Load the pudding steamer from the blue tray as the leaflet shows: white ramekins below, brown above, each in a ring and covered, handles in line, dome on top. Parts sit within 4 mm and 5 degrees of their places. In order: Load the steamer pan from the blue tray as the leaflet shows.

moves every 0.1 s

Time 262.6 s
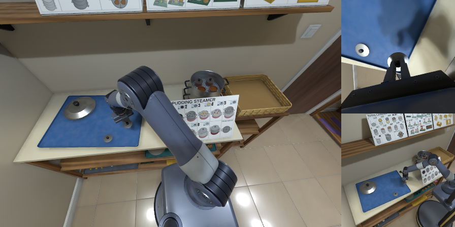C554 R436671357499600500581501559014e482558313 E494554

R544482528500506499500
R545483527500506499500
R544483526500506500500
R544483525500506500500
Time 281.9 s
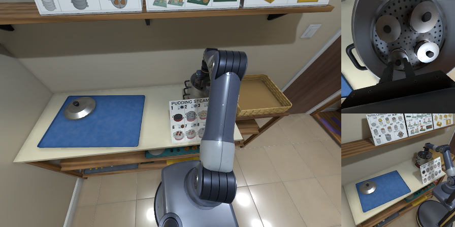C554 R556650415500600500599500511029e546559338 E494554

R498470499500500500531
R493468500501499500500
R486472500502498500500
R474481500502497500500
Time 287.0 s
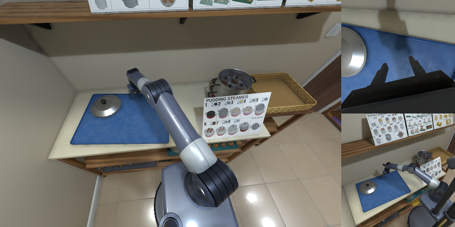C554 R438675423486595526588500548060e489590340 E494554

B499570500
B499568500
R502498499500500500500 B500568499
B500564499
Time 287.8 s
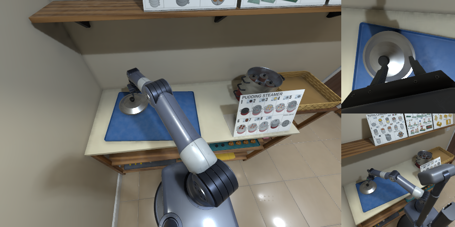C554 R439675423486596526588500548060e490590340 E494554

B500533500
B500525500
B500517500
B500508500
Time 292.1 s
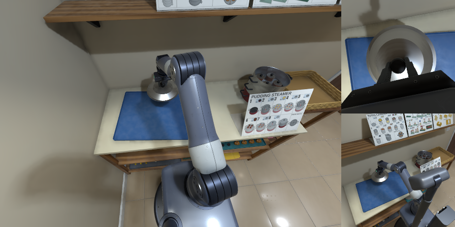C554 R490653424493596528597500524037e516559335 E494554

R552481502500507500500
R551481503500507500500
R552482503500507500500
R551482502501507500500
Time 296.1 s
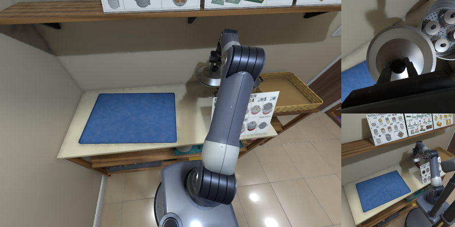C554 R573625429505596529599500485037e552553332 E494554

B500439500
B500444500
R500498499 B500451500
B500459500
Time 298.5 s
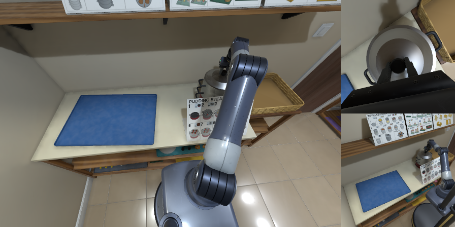C554 R592635432505596529599500485037e561562336 E494554

hold
R500500499
hold
hold
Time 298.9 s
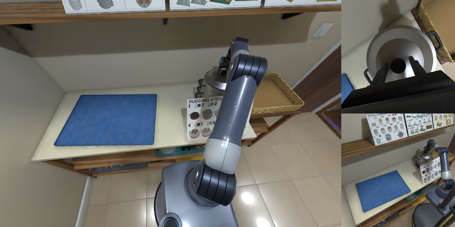C554 R592636432505596529599500485060e561562337 E494554

hold
hold
R500494498
R500487498500500500540
R499477497500500500540
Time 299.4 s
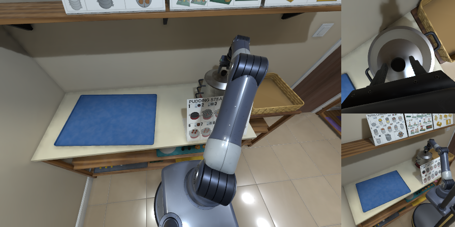C554 R592632431505596529599500485066e561561336 E494554

R498470494500500500540
R495471486500500500539
R492477477
R488486464
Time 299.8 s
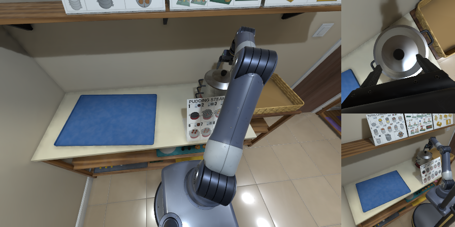C554 R589621424505596529599500485102e559553330 E494554

R485494454
R483497449
R483499449
R486500456
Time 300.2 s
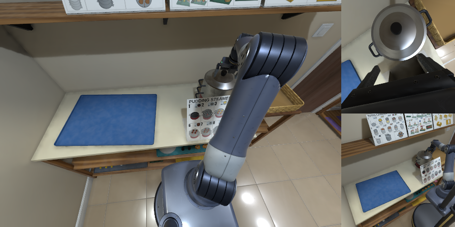C554 R582621403505595530599500485110e553538313 E494554

R489499463
R492499475
R495500485
R497500493
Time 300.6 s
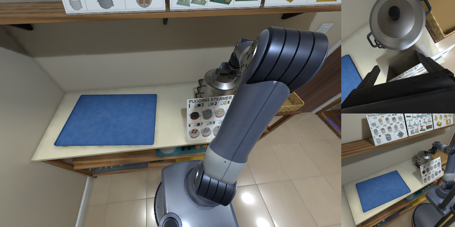C554 R579621394505595529599500485110e550532304 E494554

hold
hold
hold
hold
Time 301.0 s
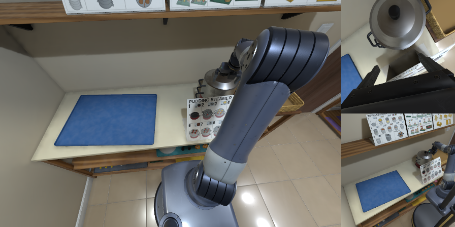C554 R579620394505596529599500485110e550532303 E494554

hold
hold
hold
hold
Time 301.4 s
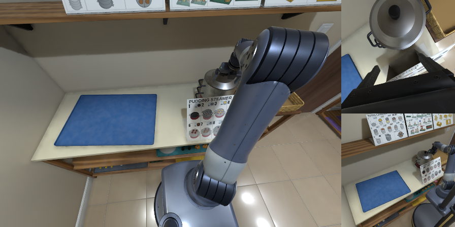C554 R579620394505596529599500485110e550532303 E494554

done
